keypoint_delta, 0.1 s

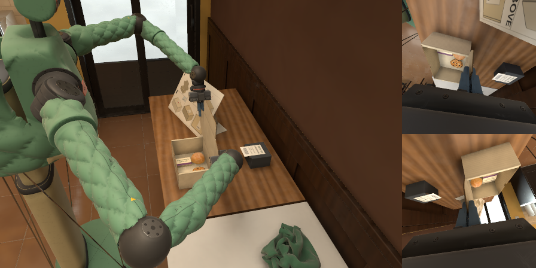R 88 884 951, -16 67 73, -98 -1 -20, 2. L 11 878 1306, 9 91 -41, 97 1 22, 2. Base. Camera 1895, 1 61 79, 100 -1 0

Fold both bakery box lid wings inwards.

R485501500512499500521499505 L489500498505500503515500502 B500500500
